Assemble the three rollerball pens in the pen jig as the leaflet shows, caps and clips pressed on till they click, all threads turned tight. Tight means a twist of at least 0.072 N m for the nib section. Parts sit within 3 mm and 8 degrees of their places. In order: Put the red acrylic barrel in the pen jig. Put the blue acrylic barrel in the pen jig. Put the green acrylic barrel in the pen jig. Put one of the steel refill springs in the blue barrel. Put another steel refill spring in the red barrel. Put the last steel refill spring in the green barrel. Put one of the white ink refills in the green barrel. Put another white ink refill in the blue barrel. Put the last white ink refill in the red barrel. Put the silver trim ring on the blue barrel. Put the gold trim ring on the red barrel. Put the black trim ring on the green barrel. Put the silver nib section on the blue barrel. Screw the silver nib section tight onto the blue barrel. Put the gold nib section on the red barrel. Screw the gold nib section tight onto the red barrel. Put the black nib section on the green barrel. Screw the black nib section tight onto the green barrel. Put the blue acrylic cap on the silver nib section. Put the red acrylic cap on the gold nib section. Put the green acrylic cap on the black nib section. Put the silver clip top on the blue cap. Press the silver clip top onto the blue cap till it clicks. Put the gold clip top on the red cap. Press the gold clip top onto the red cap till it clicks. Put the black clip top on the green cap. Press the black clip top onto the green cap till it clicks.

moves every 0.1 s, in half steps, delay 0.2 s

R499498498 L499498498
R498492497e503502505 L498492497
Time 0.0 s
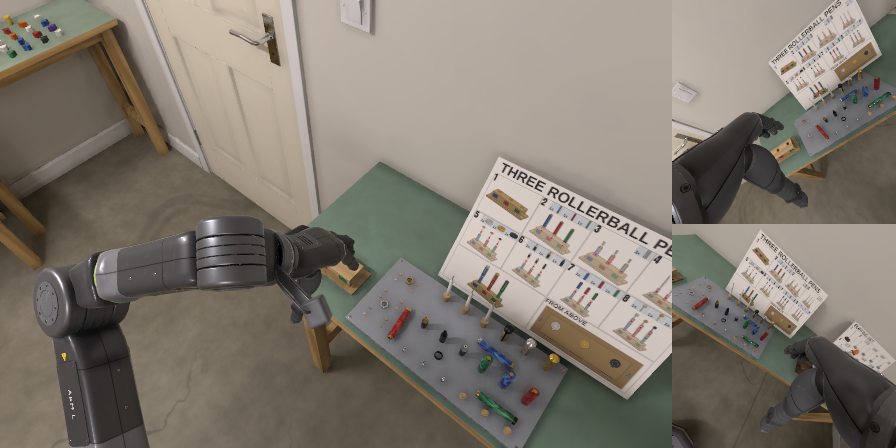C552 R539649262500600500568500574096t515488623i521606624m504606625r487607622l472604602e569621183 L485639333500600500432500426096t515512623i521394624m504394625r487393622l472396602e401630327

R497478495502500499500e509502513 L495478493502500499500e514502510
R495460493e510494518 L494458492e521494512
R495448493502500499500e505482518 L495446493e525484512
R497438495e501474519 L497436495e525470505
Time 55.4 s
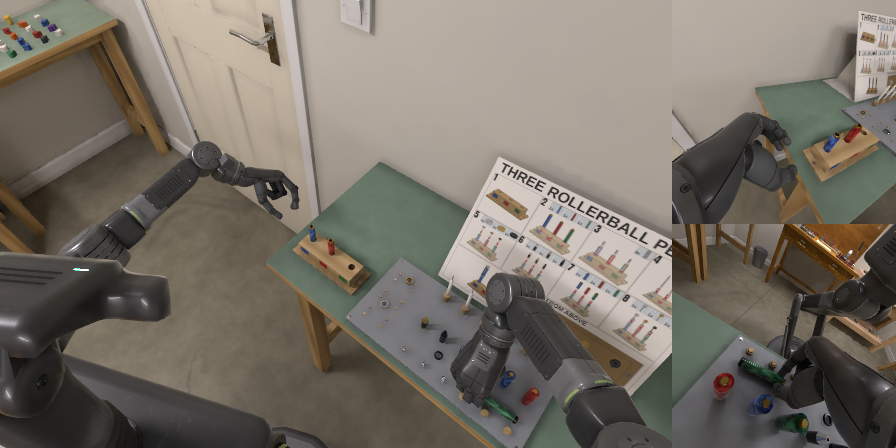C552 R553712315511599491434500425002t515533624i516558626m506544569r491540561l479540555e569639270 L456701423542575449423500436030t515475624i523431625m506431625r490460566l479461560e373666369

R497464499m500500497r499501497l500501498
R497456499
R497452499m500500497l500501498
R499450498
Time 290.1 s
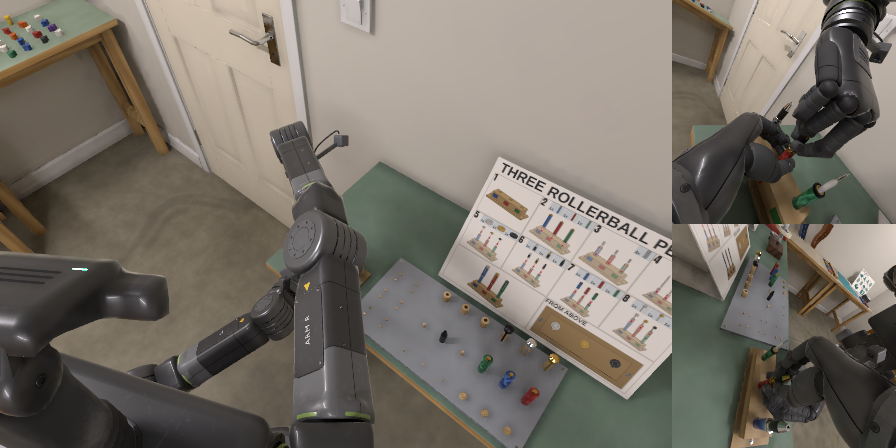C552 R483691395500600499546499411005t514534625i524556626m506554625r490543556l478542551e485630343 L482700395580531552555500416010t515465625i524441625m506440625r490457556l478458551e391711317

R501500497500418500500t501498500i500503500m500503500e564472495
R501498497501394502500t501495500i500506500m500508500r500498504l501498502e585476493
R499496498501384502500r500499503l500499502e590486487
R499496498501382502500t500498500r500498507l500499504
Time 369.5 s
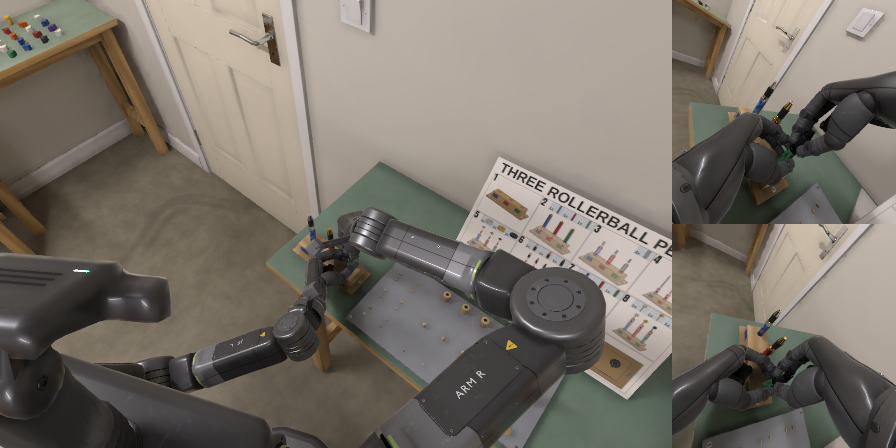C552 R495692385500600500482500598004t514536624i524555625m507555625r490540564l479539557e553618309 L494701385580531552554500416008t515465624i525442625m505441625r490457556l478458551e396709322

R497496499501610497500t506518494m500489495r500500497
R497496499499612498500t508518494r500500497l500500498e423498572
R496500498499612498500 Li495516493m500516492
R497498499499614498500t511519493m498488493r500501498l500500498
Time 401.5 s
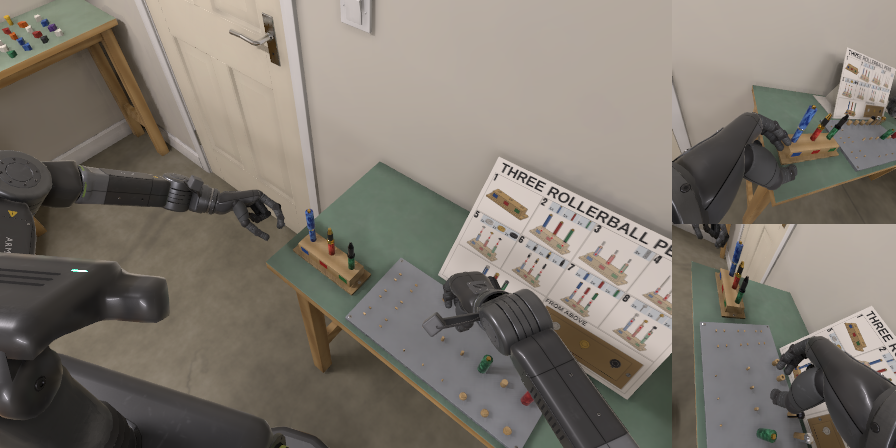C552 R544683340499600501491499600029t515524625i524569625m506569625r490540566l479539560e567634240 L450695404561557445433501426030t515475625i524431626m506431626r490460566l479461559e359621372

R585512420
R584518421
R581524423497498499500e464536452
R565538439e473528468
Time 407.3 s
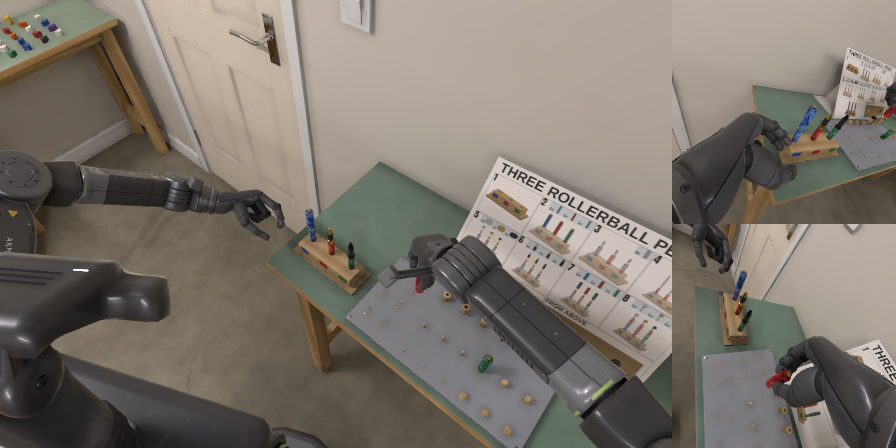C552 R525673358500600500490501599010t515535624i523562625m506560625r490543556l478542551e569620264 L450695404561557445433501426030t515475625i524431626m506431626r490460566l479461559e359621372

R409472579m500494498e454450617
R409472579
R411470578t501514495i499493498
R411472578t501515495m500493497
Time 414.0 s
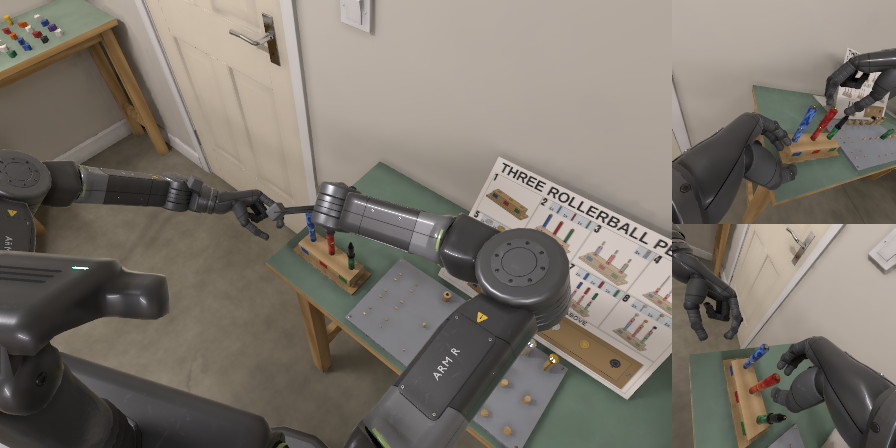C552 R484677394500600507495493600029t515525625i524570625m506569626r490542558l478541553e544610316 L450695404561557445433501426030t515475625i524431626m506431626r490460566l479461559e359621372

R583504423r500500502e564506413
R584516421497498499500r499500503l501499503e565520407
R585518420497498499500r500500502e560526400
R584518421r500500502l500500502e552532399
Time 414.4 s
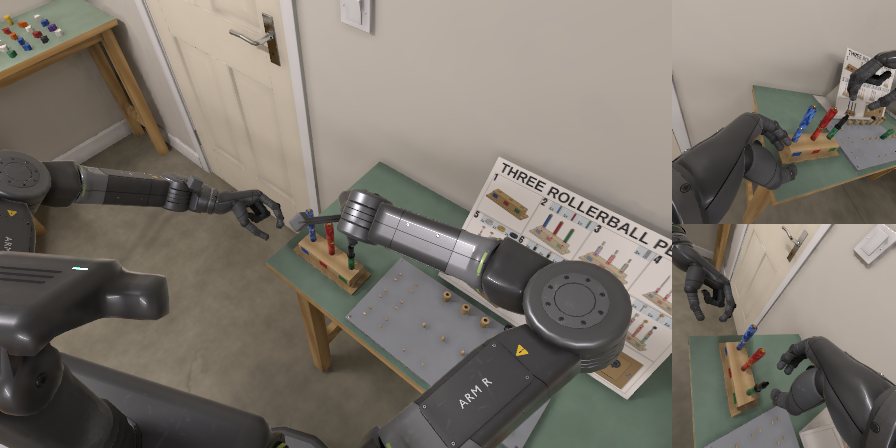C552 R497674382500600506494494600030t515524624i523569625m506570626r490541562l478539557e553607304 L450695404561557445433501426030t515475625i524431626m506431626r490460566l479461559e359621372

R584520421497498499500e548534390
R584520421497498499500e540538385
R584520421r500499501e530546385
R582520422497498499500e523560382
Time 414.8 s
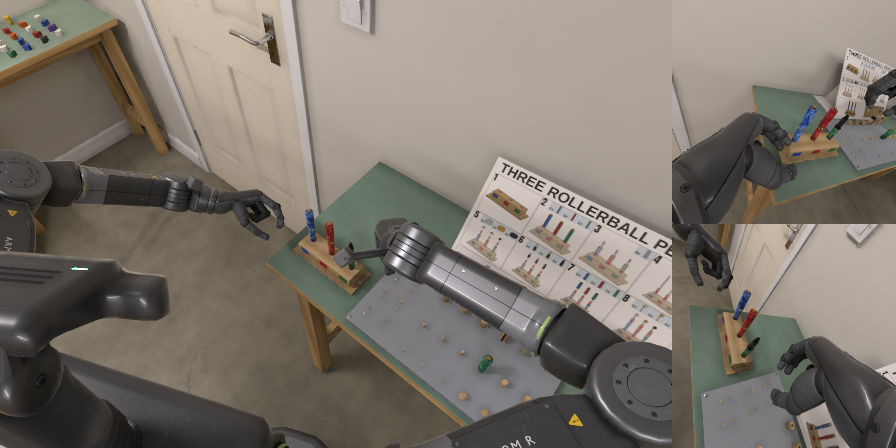C552 R514678367500600505493495600030t515524624i523569625m506570626r490541565l478539559e564613284 L450695404561557445433501426030t515475625i524431626m506431626r490460566l479461559e359621372

R583518423497498499500r500499501e513564382
R584520421
R583518423497498499500
R582520422
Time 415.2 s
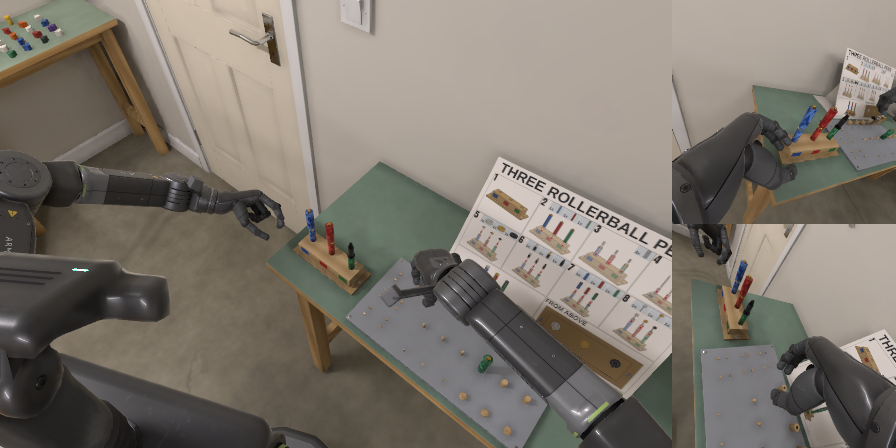C552 R530682353500600503492497600030t515524624i523569625m506570626r490540566l478539559e569624260 L450695404561557445433501426030t515475625i524431626m506431626r490460566l479461559e359621372

R582518422496498498500
R579524424
R575530429497498499500e467550421
R561544444
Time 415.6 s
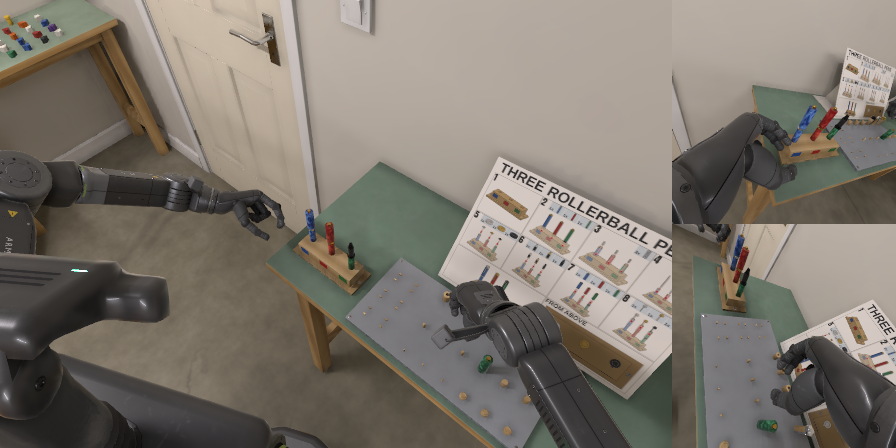C552 R547686338500600502491498600030t515524624i523569625m506570626r490540566l478539559e566635239 L450695404561557445433501426030t515475625i524431626m506431626r490460566l479461559e359621372

R537556465497498499500
R514560485
R502556496
R500542500e506486508
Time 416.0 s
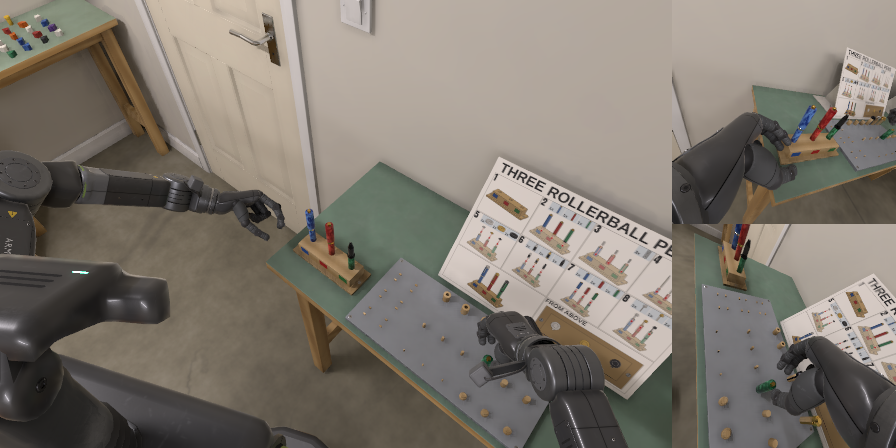C552 R557695328500600500490499599030t515524624i523569625m506570626r490540566l478539559e561642227 L450695404561557445433501426030t515475625i524431626m506431626r490460566l479461559e359621372

R499532498e505486507
R497520499e505488507
hold
R497500499
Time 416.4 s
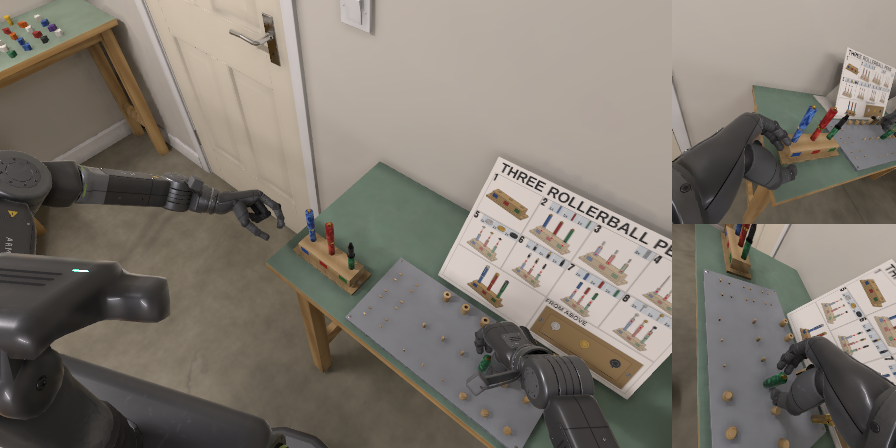C552 R558704328500600500489500599030t515524624i523569625m506570626r490540566l478539559e562640228 L450695404561557445433501426030t515475625i524431626m506431626r490460566l479461559e359621372

hold
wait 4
R497498502
hold
R496498501
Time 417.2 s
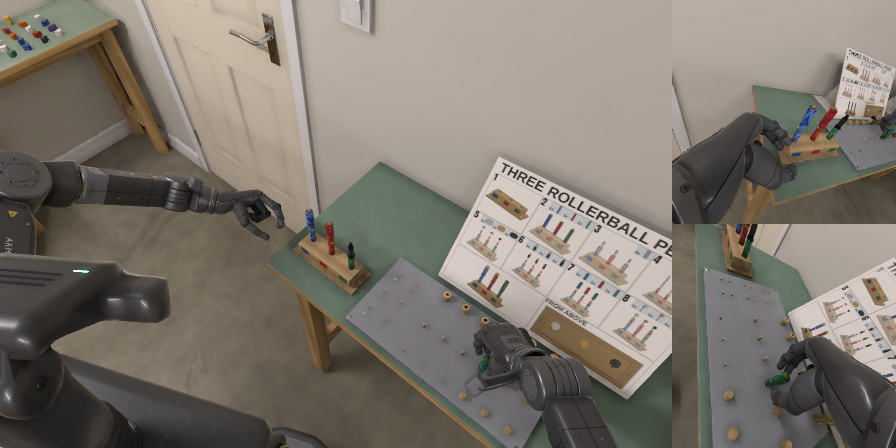C552 R557705328500600500490500599030t515524624i523569625m506570626r490540566l478539559e562639228 L450695404561557445433501426030t515475625i524431626m506431626r490460566l479461559e359621372

hold
R497496499
hold
Rt500504500i500496500m500495499
hold
Ri500496500m500495500
Rt500503500i500496500m500496500
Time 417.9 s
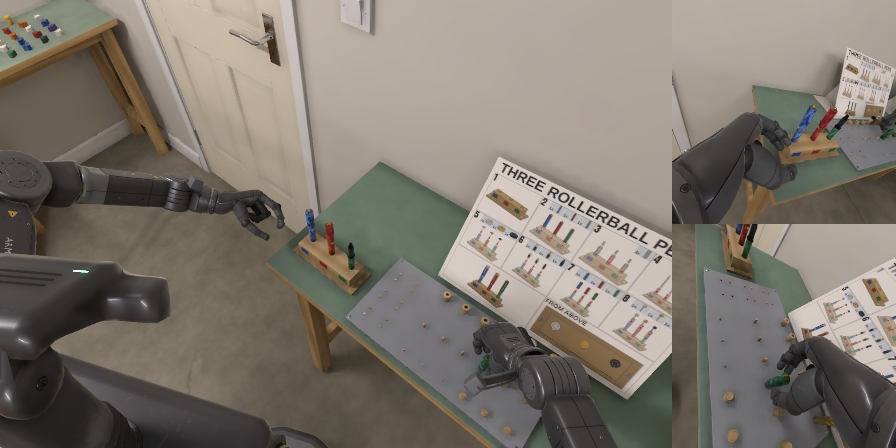C552 R557705328500600500490500599029t515525624i523569625m506569625r490540566l478539559e563639228 L450695404561557445433501426030t515475625i524431626m506431626r490460566l479461559e359621372

Rt500503500i500496500m500496500
Rt500503500i500496500m500495500
Rt500503500i500495500m500496500
Rt500503500i500495500m500496500
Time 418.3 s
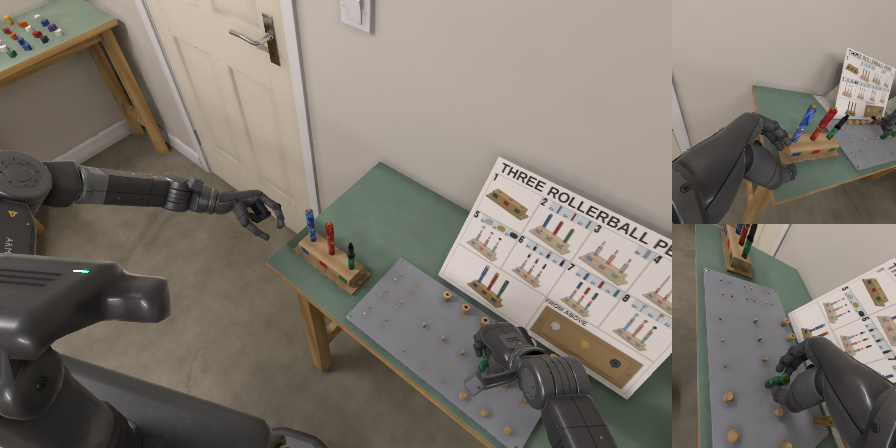C552 R557705328500600500490500599018t515529624i524563625m506563625r490540566l478539559e563639229 L450695404561557445433501426030t515475625i524431626m506431626r490460566l479461559e359621372

Rt500504500i500495500m500495500
Rt500499500i500499500
Rt500504499i500498499m500499499
Rt501510497i499496498m500498498r500501498l501500498
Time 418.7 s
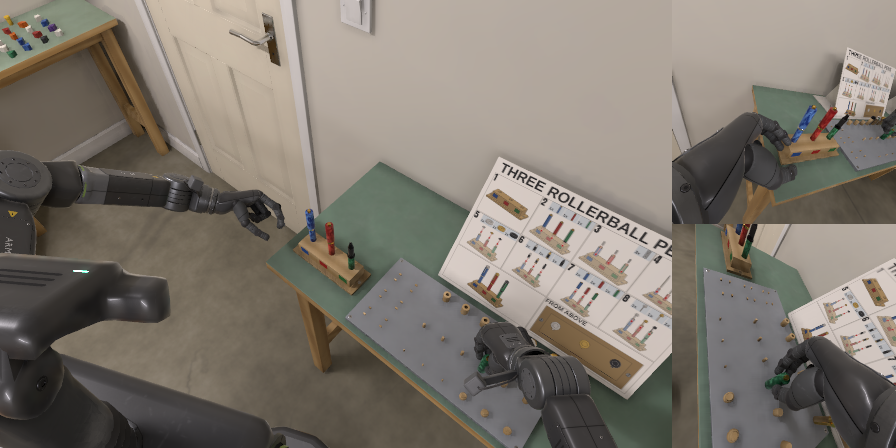C552 R557705328500600500489500599012t515531625i524559626m506558625r490540566l478539559e563639229 L450695404561557445433501426030t515475625i524431626m506431626r490460566l479461559e359621372

Rt501512497m500498498r500500497
Rm500497498l501501497
Ri499495498m500496498r500500497
Ri499494498m500495498r500500497l501500497
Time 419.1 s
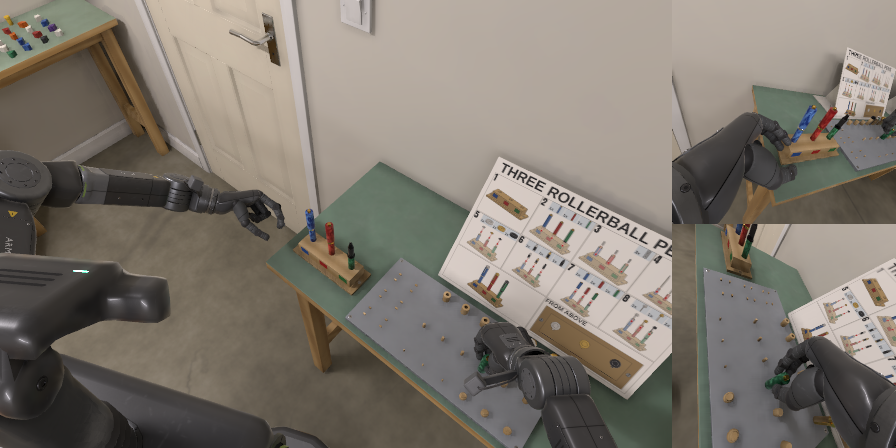C552 R557705328500600500489500599011t515532624i524558625m506558625r490540564l479539558e563639229 L450695404561557445433501426030t515475625i524431626m506431626r490460566l479461559e359621372

Rt501510497r500500497l500500498
Rr500500497l500500498
R497490499r500500497l500500498
R497478499t501511497i499494498l500501498
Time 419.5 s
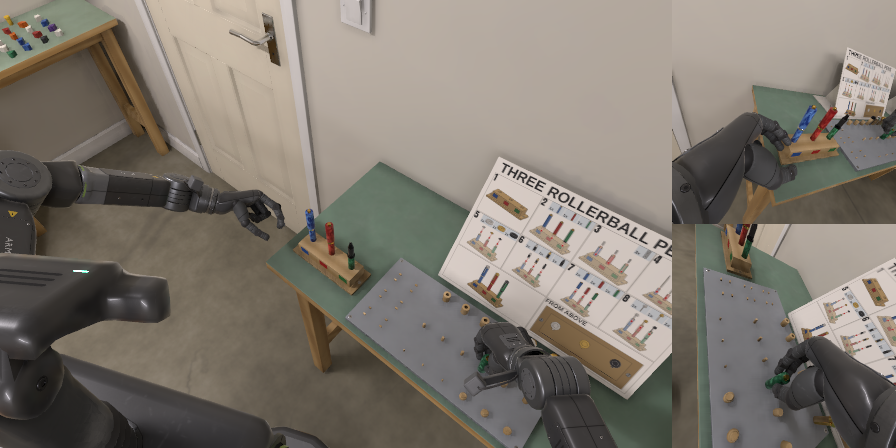C552 R557705328500600500489500599010t515533624i524558625m506558625r490540561l479539555e563639229 L450695404561557445433501426030t515475625i524431626m506431626r490460566l479461559e359621372

R497464499r500501498l500501498
R499456498m500495498
R497450499t501512497i498493498l500501499
R496444501r499501499l500501499
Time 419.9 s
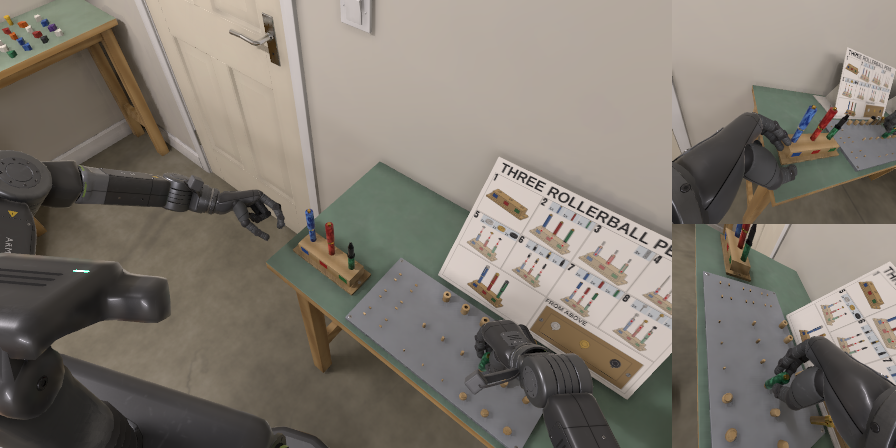C552 R557701328500600500489500599010t515533624i524558625m506558625r491540558l479540552e562639228 L450695404561557445433501426030t515475625i524431626m506431626r490460566l479461559e359621372

R481440515t501512496m499494497
R461436534r499501499
R436440556t501513496r500501499
R422448570r500502499
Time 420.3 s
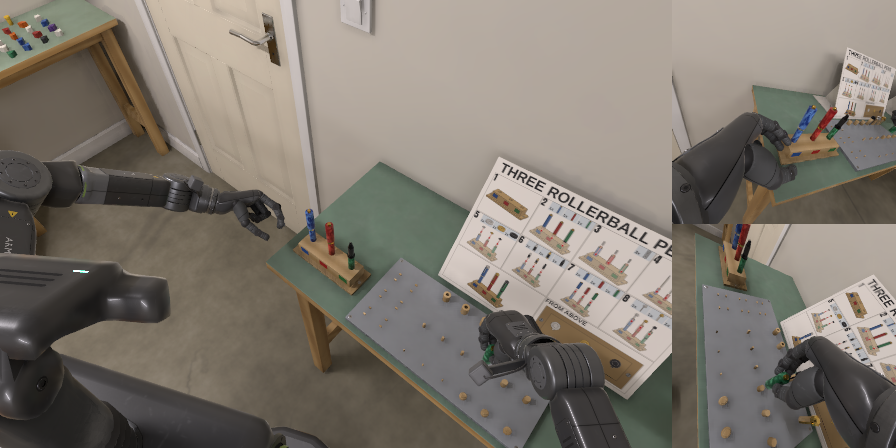C552 R556691329500600500490500599010t515533624i524558625m506558625r490541557l478542551e562639227 L450695404561557445433501426030t515475625i524431626m506431626r490460566l479461559e359621372

R414458576i499492497
R412462577
R411462578e516446612 Le500498500
R412462577
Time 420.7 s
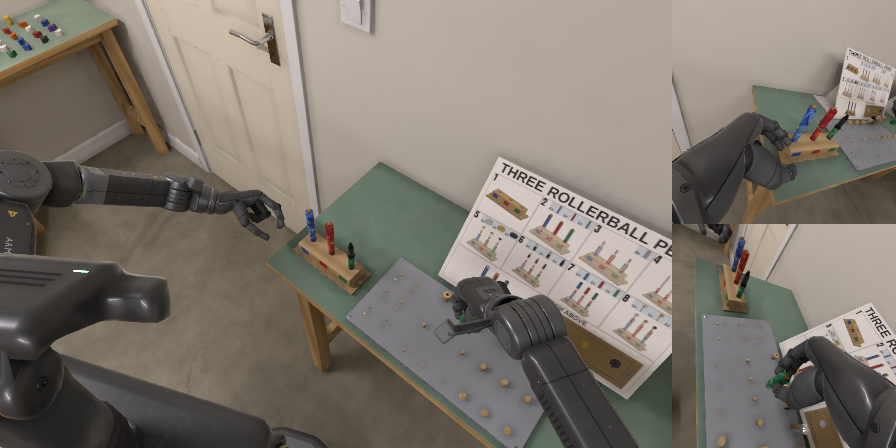C552 R543682341500600500490500599010t515533624i524558625m505557625r490543556l478542551e567633242 L450695404561557445433501426030t515475625i524431626m506431626r490460566l479461559e359621372

R413460579
R412460577
R412462577
R412462577e469450614
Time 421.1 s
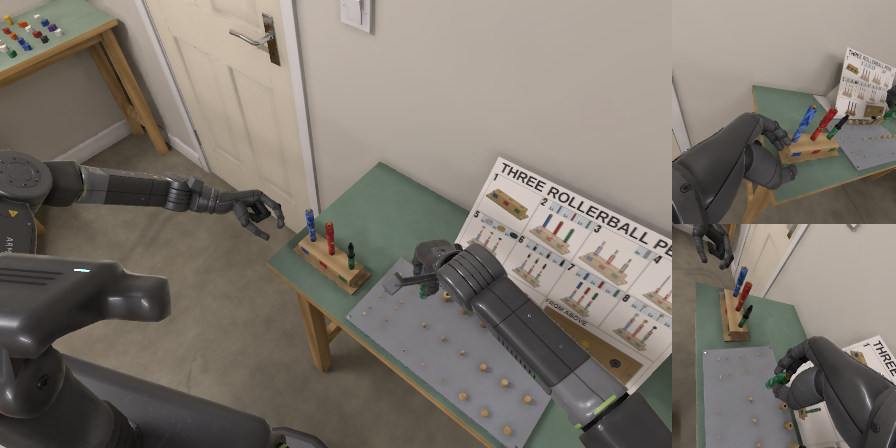C552 R526675356500600500490500599009t515533624i524558625m505557624r490543556l478542551e569623264 L450695404561557445433501426030t515475625i524431626m506431626r490460566l479461559e359621372

R412462577e457450614
R414460576e450454607
R416470572e445464601
R425492564
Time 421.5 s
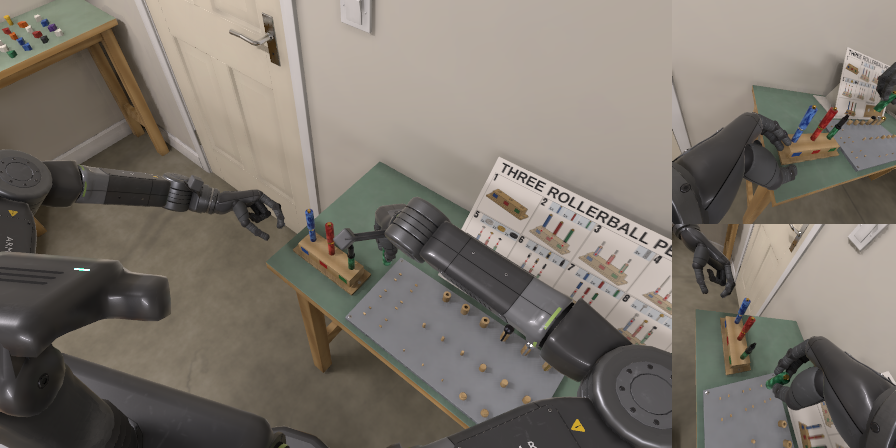C552 R510668371500600499490501599009t515533624i524558625m505557624r490543556l478542551e563613287 L450695404561557445433501426030t515475625i524431626m506431626r490460566l479461559e359621372

R443514548
R471530525
R492536506
R501530497
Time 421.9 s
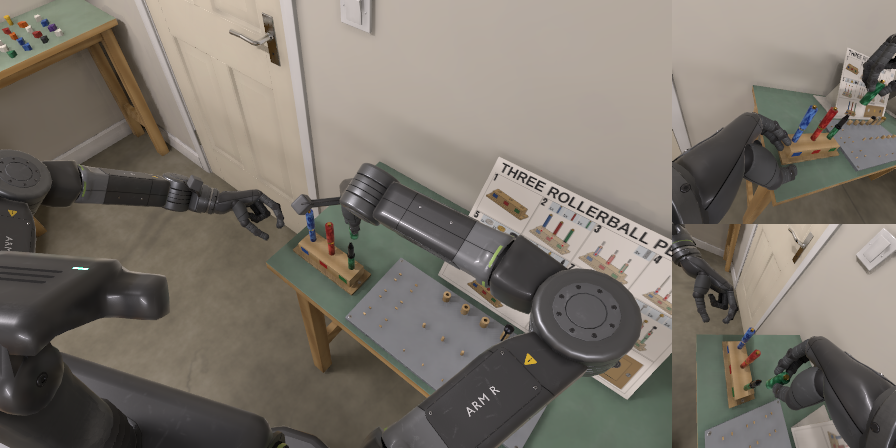C552 R495666384500600499489501599009t515533624i524558625m505557624r490543556l478542551e554609304 L450695404561557445433501426030t515475625i524431626m506431626r490460566l479461559e359621372

R502522496
hold
hold
R499498498
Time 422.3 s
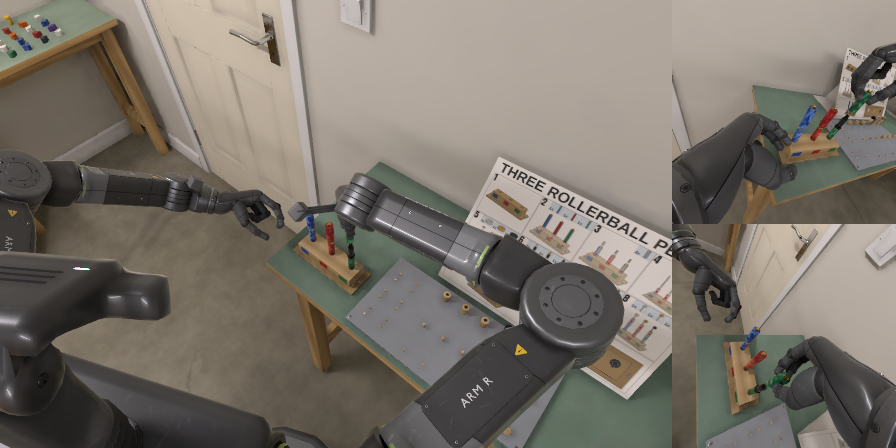C552 R494672385500600500490500599009t515533624i524558625m505557624r490543556l478542551e553612306 L450695404561557445433501426030t515475625i524431626m506431626r490460566l479461559e359621372

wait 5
R501498497
R502498496
Rt501514496m501495499
hold
hold
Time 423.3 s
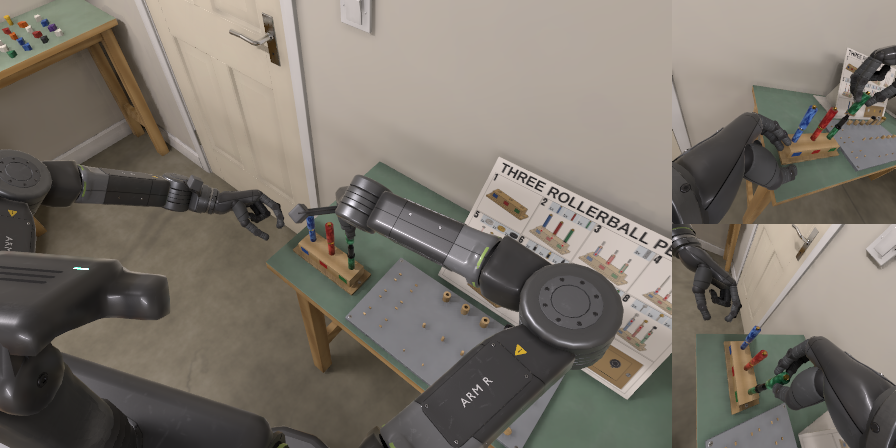C552 R494673385500600500490500599009t515533624i524558625m505557624r490543556l478542551e553612306 L450695404561557445433501426030t515475625i524431626m506431626r490460566l479461559e359621372

hold
R501500497499502503500t502516494i498491497m499493496
R502502499501502504500t502520493i498489496m499491495
R502502499499500506500
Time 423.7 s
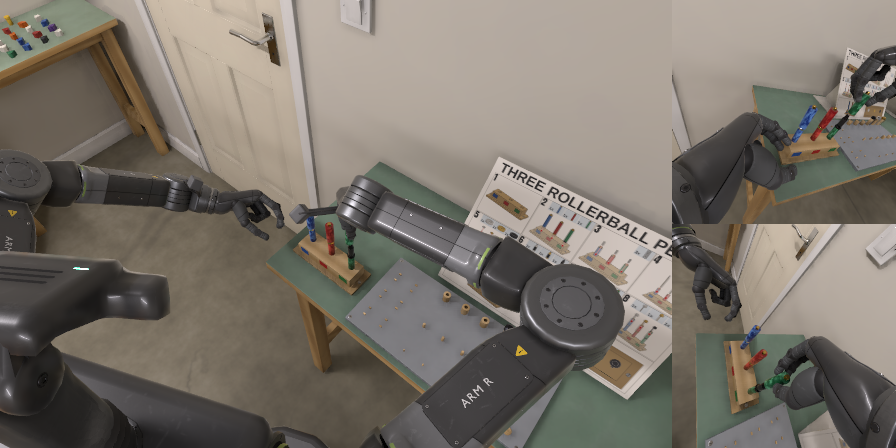C552 R494673385500600500490500599010t515533624i524558625m507558626r490543556l478542551e553612306 L450695404561557445433501426030t515475625i524431626m506431626r490460566l479461559e359621372

R502502499501500504500t503520493
R502506499i497489496
R501514497501500502500
R499524498
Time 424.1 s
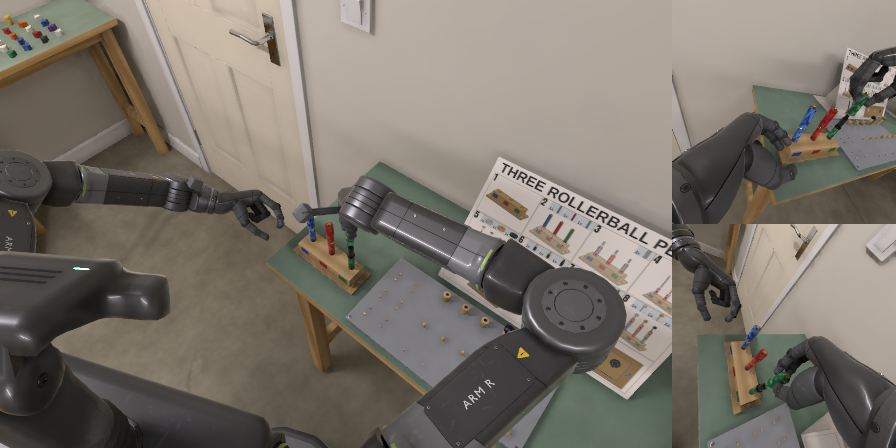C552 R495673385497600500490500600009t515534624i525558625m506558625r490543556l478542551e554613305 L450695404561557445433501426030t515475625i524431626m506431626r490460566l479461559e359621372

R499534498
R499542498e498514508
R501544497
R501536497
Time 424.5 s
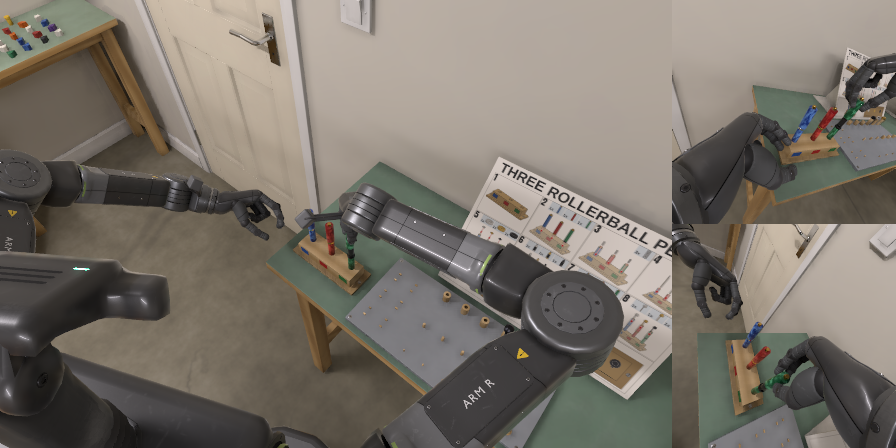C552 R495678385497600500490500600009t515533624i524558625m506557625r490543556l478542551e555616306 L450695404561557445433501426030t515475625i524431626m506431626r490460566l479461559e359621372

R499526498
R499518498
R498518497
R499518496
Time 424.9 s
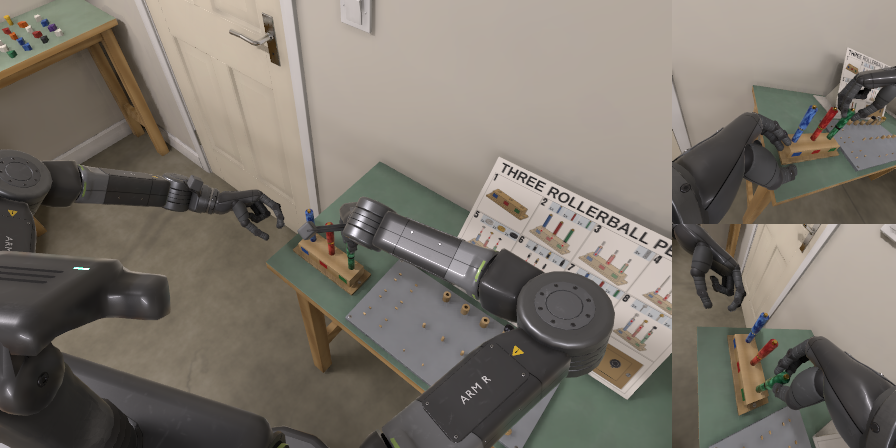C552 R495685385497600500490499599009t515533624i524558625m506557625r490543556l478542551e554618307 L450695404561557445433501426030t515475625i524431626m506431626r490460566l479461559e359621372

R501514497
R502508496
R502500496
R502494496
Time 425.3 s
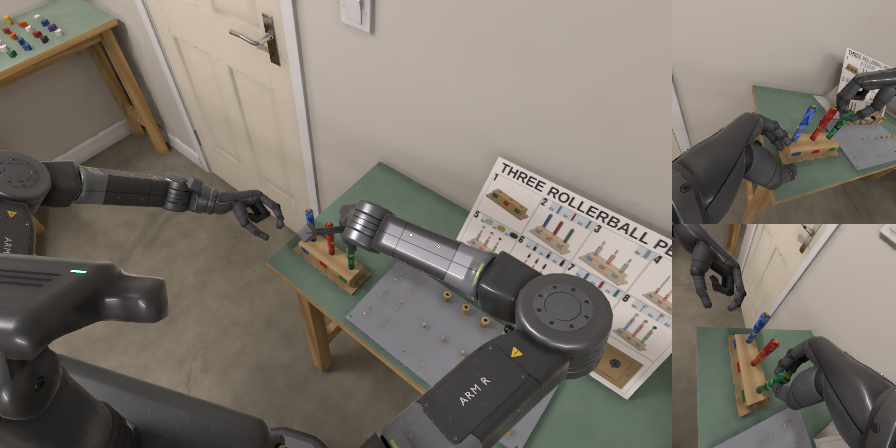C552 R494686386497600501490499599009t515533624i524558625m506557624r490543556l478542551e554619307 L450695404561557445433501426030t515475625i524431626m506431626r490460566l479461559e359621372

R499488496
R499488496
hold
hold
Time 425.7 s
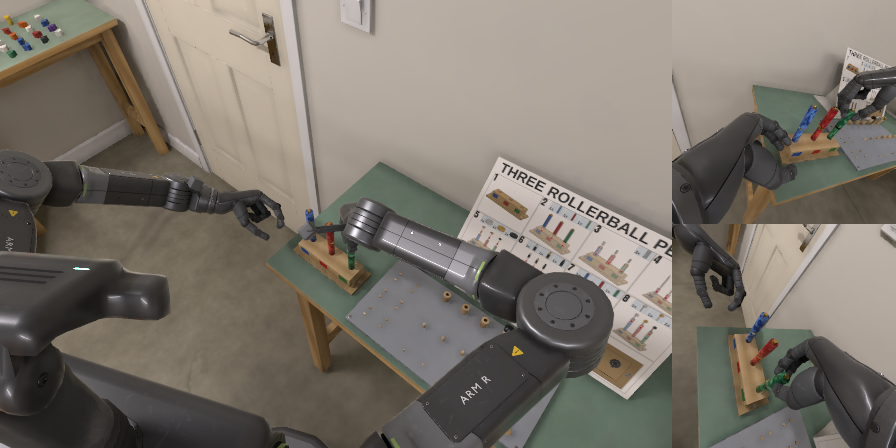C552 R495685385497600500490500600009t515533624i524558625m506558625r490543556l478542551e555619307 L450695404561557445433501426030t515475625i524431626m506431626r490460566l479461559e359621372

hold
hold
R499502498t502517494i498491496m500493497
R499504498t502514495i498492497m500495498
Rt502512496i498493498
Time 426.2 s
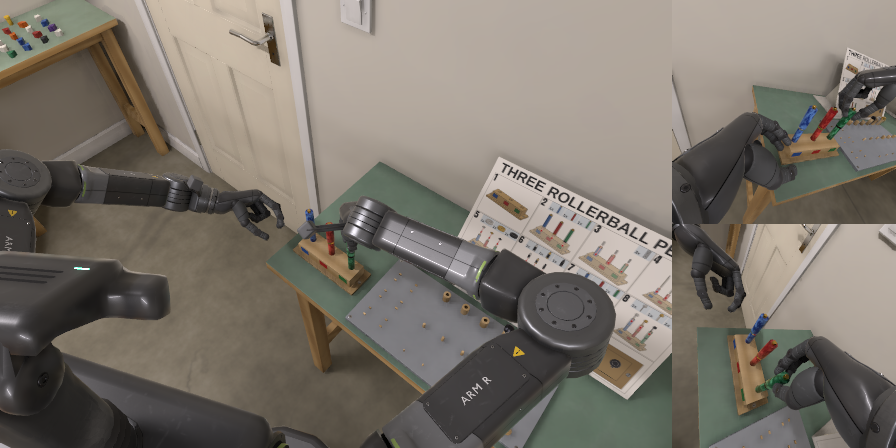C552 R495684385497600500490500600009t515533624i524558625m506558625r490543556l478542551e555618307 L450695404561557445433501426030t515475625i524431626m506431626r490460566l479461559e359621372

Rt502511497m499496499
Rt501510497i499493498
hold
Rt501509498i499494498m500497499
